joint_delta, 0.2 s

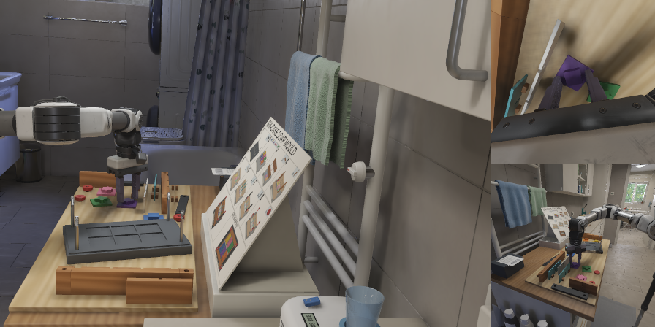R joints 43 99 -94 119 -84 82 -57, 650 119 40, 0 0 -100, -74 -67 0, 42. Torso joints 617. Camera 760 -1424 552, 14 96 -25, 99 -13 7

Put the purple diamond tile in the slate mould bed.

R498496492501492495503500
